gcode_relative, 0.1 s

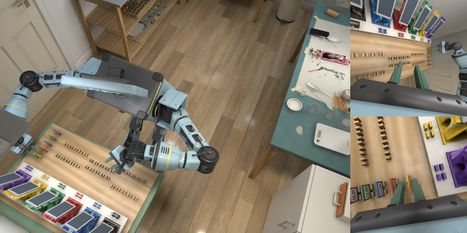R 537 -390 50, 1 42 -91, 100 -1 0, 22. L 442 110 247, 33 -64 -69, -29 -77 57, 30. Base. Camera 689 594 1417, -46 -24 -86, -44 90 -1

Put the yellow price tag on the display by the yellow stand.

T1 G91 G1 X-0.4 Y0.0 Z-3.8
